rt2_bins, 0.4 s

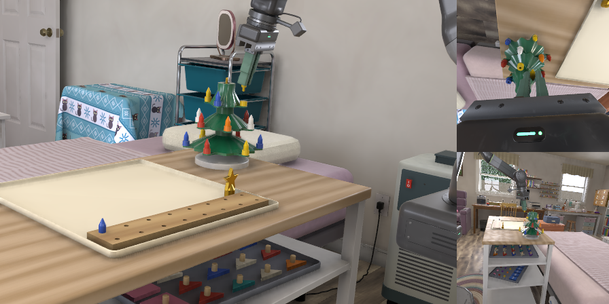R 606 91 1010, 23 9 -97, -36 93 0, 10. Base. Camera -380 1074 1158, 70 -67 -22, -68 -73 6

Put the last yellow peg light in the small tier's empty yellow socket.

0 144 111 120 128 128 128 236 128 128 128
